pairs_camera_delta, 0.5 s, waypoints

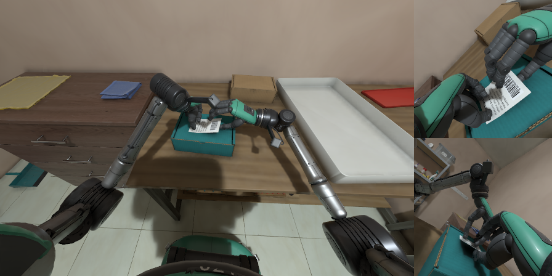R 30 -59 493, -79 25 56, -58 -61 -54, 34, tips 15 20 124, 20 69 125, 4 68 125, -13 68 121, -27 68 109. L -43 -58 522, 2 64 77, -25 75 -62, 27, tips 15 -26 124, 21 -67 125, 4 -68 125, -12 -69 122, -27 -71 109. Base. Head 6 41. Camera 1270, -1 -65 -76

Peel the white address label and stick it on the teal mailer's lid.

R: position x=+2 y=+0 z=+0 rotation rx=-0.1 ry=+0.1 rz=+0.0 grip=+1 thumb thumb_x=+0 thumb_y=-1 thumb_z=+0 index index_x=+0 index_y=+0 index_z=+0 middle middle_x=+0 middle_y=+0 middle_z=+0 ring ring_x=+0 ring_y=+1 ring_z=+0 little little_x=+0 little_y=+4 little_z=+0 | L: position x=+0 y=+4 z=+5 rotation rx=-0.8 ry=-0.4 rz=+0.3 grip=+1 thumb thumb_x=+0 thumb_y=+1 thumb_z=-1 index index_x=-1 index_y=-2 index_z=+1 middle middle_x=+0 middle_y=-1 middle_z=+0 ring ring_x=+0 ring_y=+0 ring_z=+0 little little_x=+0 little_y=+1 little_z=+0 | base forward=+0 left=+0 turn_left=+0.0
